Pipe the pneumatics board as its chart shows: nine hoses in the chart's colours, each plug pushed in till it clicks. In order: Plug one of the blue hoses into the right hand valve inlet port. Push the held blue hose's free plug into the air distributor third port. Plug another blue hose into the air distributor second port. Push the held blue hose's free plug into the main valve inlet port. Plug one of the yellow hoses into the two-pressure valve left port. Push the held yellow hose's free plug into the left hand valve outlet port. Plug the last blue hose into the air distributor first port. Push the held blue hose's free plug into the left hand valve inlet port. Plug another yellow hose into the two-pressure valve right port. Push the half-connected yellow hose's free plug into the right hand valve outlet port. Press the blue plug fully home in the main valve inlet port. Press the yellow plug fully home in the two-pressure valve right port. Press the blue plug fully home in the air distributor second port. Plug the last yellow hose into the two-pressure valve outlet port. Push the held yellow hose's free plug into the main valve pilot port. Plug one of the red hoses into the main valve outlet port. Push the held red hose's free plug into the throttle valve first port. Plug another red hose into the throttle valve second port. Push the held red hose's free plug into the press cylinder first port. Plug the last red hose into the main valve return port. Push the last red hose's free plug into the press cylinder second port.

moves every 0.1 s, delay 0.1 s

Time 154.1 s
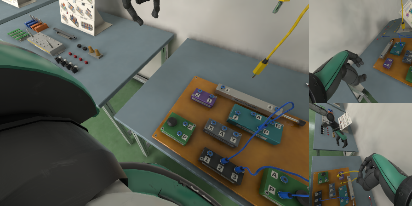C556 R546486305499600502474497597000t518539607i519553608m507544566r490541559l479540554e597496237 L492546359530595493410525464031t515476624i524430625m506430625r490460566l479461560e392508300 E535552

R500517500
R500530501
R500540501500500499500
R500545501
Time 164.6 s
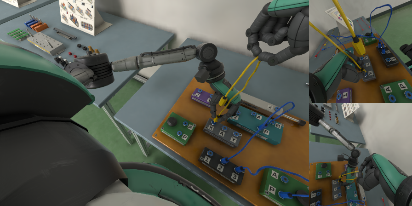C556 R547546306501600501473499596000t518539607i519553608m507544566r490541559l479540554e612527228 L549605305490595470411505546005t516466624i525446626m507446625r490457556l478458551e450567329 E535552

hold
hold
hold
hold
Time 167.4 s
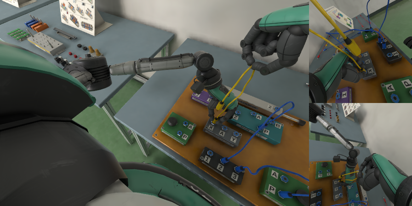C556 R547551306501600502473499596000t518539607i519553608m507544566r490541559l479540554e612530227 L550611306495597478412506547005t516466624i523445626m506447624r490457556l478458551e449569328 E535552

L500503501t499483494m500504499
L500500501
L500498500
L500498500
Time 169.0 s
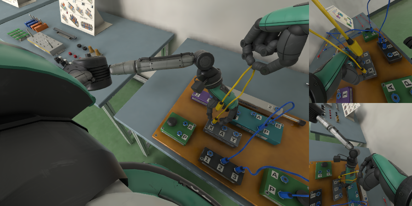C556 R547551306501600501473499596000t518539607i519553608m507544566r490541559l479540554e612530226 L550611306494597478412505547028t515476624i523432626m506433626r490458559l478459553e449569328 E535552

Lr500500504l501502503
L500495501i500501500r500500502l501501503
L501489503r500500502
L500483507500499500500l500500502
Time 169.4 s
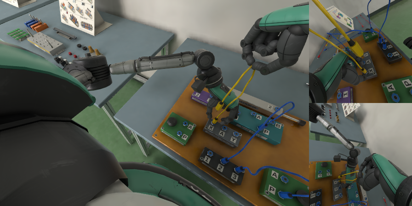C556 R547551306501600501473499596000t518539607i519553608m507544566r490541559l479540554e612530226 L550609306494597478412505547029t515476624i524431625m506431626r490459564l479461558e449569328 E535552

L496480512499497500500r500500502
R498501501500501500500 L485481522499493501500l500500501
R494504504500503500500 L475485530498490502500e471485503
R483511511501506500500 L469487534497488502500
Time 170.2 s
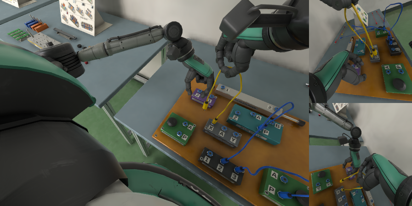C556 R534560315501600505490495599000t518539607i519553608m507544566r490541559l479540554e607532237 L531597328498596472402504520029t515475624i524432625m506431626r490459566l479461559e429559329 E535552

R463526523504515500500i501495497m500501498r500501498e469505539 L455495514497485502500
R470522518504512500500t501507496i501494497m500500497l500501498e473503530 L462497509497488502500
R479515513503509500500t501508495m500501498r500501498 L473498506498491502500
R490508507t501507496m500500498 L487499503
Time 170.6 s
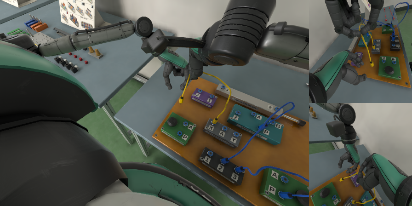C556 R520570324502599510509489599000t518539607i519553608m507544564r490542557l478541552e595534254 L514595334501595468400501500029t515476624i524432625m506431626r490459566l479461559e412549323 E535552

R498503502t501506496i501495497
Rt500504497i500497498m499500500 L501499500
Rm500500502r500499501l501500501 L501499500500500500500
Rt500504498m500500503r500499502
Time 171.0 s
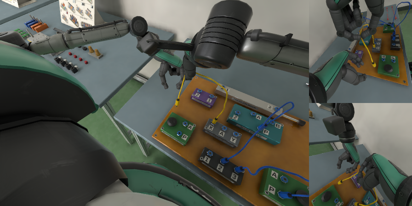C556 R518572325502599511512489599000t518539607i519553608m506545563r490543557l478541551e591535256 L511595334501594467400500497029t515475624i524432625m506431626r490459566l479461559e408546321 E535552

Rl500499502 L499500500
hold
Rm500499501r500500501
hold
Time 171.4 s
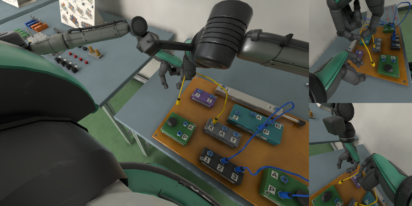C556 R518572325502599511512489599000t518539607i519553608m507545566r490542559l478540553e592535256 L511595334501594467400501497029t515475624i524432625m506431626r490459566l479461559e408546321 E535552

hold
Rm500500501
L502501497499500501500
L507506491496500502500
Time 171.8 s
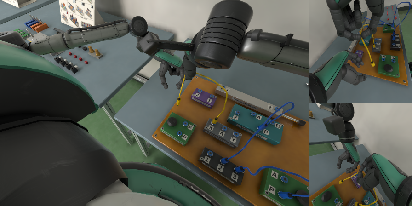C556 R518572325502599511512489599000t518539607i519553608m507544567r490542559l478540554e592535256 L511595334501594467400500497029t515476624i524432625m506431626r490459566l479461559e408546321 E535552

L511510484494500503500
L512512479493500503500
L510512479495500503500
L506509482
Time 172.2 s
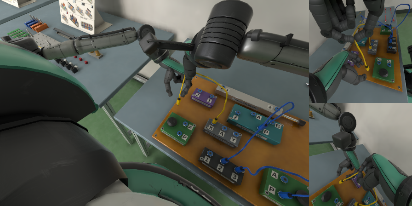C556 R518572325502599511512489599000t518539607i519553608m507544567r490542559l478540554e592535256 L515599327497591459400496498029t515475624i524432625m506431626r490459566l479461559e412550323 E535552

L502505487
hold
hold
hold
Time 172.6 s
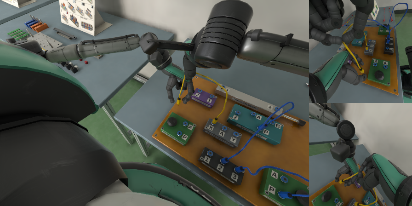C556 R518572325502599511512489599000t518539607i519553608m507544567r490542559l478540554e592535256 L516601322496591458400495498029t515475624i524432625m506431626r490459566l479461559e413552323 E535552

L502502499t500495500i500505500m500505500
L503504498m500506500
L502503498t500495500i500505500m500506500
Lt500495500i500505500m500506500
Li500505500m500506500
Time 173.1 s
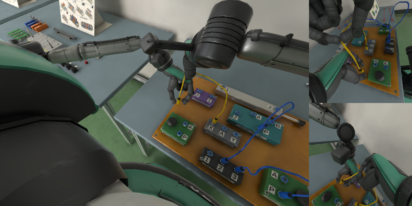C556 R518572325502599511512489599000t518539607i519553608m507544567r490542559l478540554e592535256 L517602322496591458400495498019t515471624i524436625m506437626r490459566l479461559e413553323 E535552

Lt500496500i500506500m500506500
Lt500495500i500506500m500506500
Lt499500500i500506500m500501499
Li500506500
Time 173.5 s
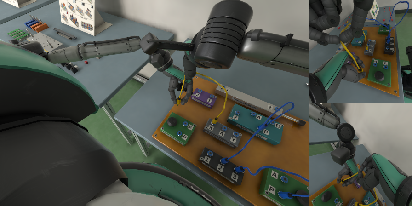C556 R518572325502599511512489599000t518539607i519553608m507544567r490542559l478540554e592535256 L517602322496591458400495498010t516467625i524443626m506442626r490459566l479461559e413553323 E535552

Lt500495498i500502499m500504498
Lt501487497i499503498m500507498r500500498l500499499
Lt501482494i498505497m500510496r500500497l501500497
Lt501482494m499511495
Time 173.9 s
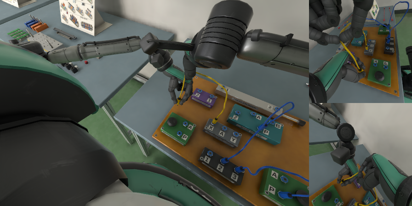C556 R518572325502599511512489599000t518539607i519553608m507544567r490542559l478540554e592535256 L517602322496591458400495498005t516466624i523448625m506443626r490459566l479461559e413553323 E535552

Li499505498m499512495r500500497l501499497
Lt499485495r500500497l501500497
Lt498486495i499505498l500500498
Lt497487495r500500497l500500498
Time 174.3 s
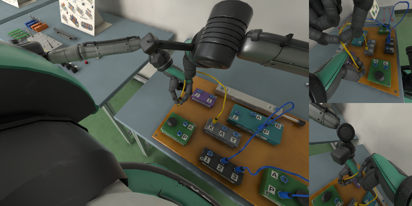C556 R518572325502599511512489599000t518539607i519553608m507544567r490542559l478540554e592535256 L517602322496591458400495498001t519462624i523449624m506443626r490459562l479460555e413553323 E535552

hold
Lt496487495r500500497l500499498
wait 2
Lt497490497i499503499m500509496r500499499
Lt499497499i500501500m500503499r500499500
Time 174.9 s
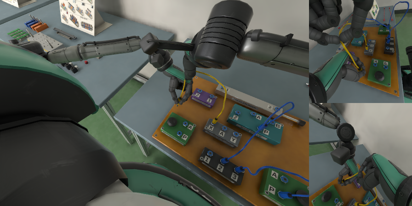C556 R518572325502599511512489599000t518539607i519553608m507544567r490542559l478540554e592535256 L517602322496591458400495498001t518462624i523450624m506443626r490460558l479460552e413553323 E535552

L500500500t500501500i500499500m500499500r500500501
Lt500501500i500498500
Lt500501500i500497500m500498500
Lt500502500i500497500m500498500
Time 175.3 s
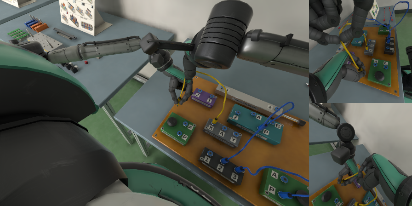C556 R518572325502599511512489599000t518539607i519553608m507544567r490542559l478540554e592535256 L517602322496591458400495498004t518464624i523449624m506441627r491459559l479460552e413553323 E535552

Lt499506500i501492500m500493499r500500501l500500502
Lt498511500i501486501m500489499r500501503l500502502
Li500487501m500491499r500502503l500501505
Lt498505500m500496499r500502503
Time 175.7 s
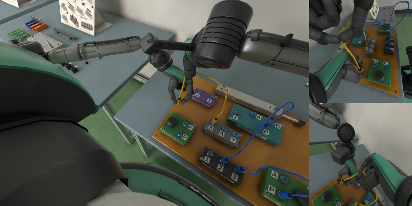C556 R518572325502599511512489599000t518539607i519553608m507544567r490542559l478540554e592535256 L517603322496591458400495498017t517470624i524440624m506435626r491460560l479460554e413553323 E535552

Lr500500502
Li500498500r500500502l500500502
hold
Lr500500502l500500502
hold
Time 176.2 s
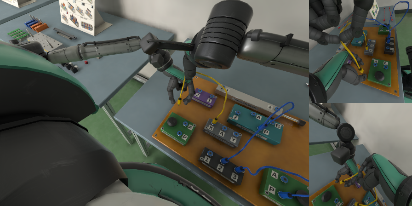C556 R518572325502599511512489599000t518539607i519553608m507544567r490542559l478540554e592535256 L517602322496591458400495498029t516475624i523431625m506431625r491461565l478461559e413553323 E535552

Lr499499501
Lr499499501
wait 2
L500496510501500499500e503496503
L501492520502500499500
L501490525502500499500
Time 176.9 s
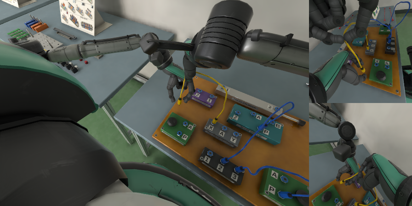C556 R518572325502599511512489599000t518539607i519553608m507544567r490542559l478540554e592535256 L517601325497591459400496498029t516475624i523431625m506431625r490460566l478461560e413552323 E535552

L501491523502500498500
L500495514502500499500
hold
L500499500
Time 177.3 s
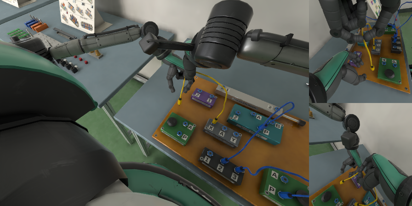C556 R518572325502599511512489599000t518539607i519553608m507544567r490542559l478540554e592535256 L518599333498592462400497498029t516475624i523431625m506431625r490460566l478461560e415552324 E535552

hold
L500500499
L500502494
L500504488500501501500
L500505484
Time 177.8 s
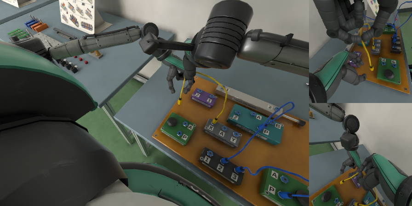C556 R518572325502599511512489599000t518539607i519553608m507544567r490542559l478540554e592535256 L518599331498592462400497498029t516475624i523431625m506431625r490460566l478461560e415552324 E535552

L501506482
L501506485501500500500
L500504490
L500502495
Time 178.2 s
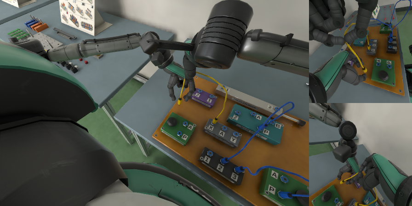C556 R518572325502599511512489599000t518539607i519553608m507544567r490542559l478540554e592535256 L518602324497593463400496498029t516475624i523431625m506431625r490460566l478461560e414552324 E535552

hold
hold
hold
L500499497
L500499495
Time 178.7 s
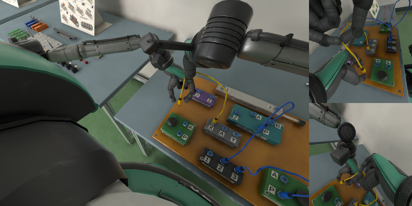C556 R518572325502599511512489599000t518539607i519553608m507544567r490542559l478540554e592535256 L518602323497593463400496498029t516475624i523431625m506431625r490460566l478461560e413552323 E535552

L500500496
hold
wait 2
L500499500t499495500i500504500m500504500
hold
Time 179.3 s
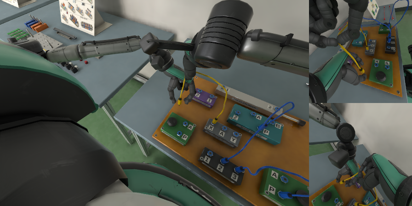C556 R518572325502599511512489599000t518539607i519553608m507544567r490542559l478540554e592535256 L518602322497593463400496498029t516475624i523431625m506431625r490460566l478461560e413552323 E535552

Li500504500m500504500
Lt500496500i500504500m500504500
Lt500496500i500504500m500504500
Li500504500m500504500
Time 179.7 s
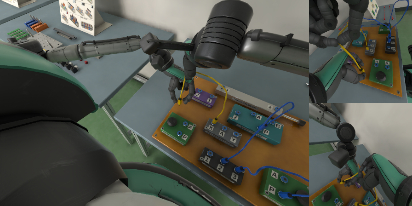C556 R518572325502599511512489599000t518539607i519553608m507544567r490542559l478540554e592535256 L518602322497593463400496498019t515470624i523436625m506436625r490460566l478461560e413552323 E535552

Lt500496500i500504500m500504500
Lt500496500i500504500m500504500
Lt500496500i500504500m500504500
Lt500501500i500504500m500499500
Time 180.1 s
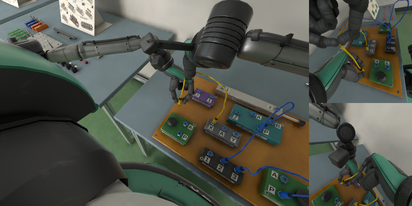C556 R518572325502599511512489599000t518539607i519553608m507544567r490542559l478540554e592535256 L518602322497593463400496498010t515466624i523441625m506440625r490460566l478461560e413552323 E535552

Li500504500m500499500
Li500505500
Li500505500
Lt500496499i500501499m500502499
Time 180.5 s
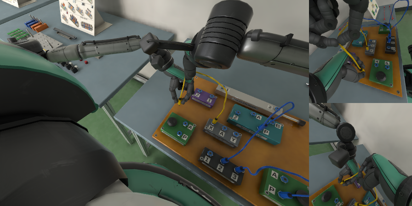C556 R518572325502599511512489599000t518539607i519553608m507544567r490542559l478540554e592535256 L518602322497593463400496498009t515467625i524445626m506440626r490460566l478461560e413552323 E535552

Lt501490497i499502498m500505498r500499498l501500498
Lr500500497
Li499503499l501499497
Lt500491498i499505499m499505498r500500497
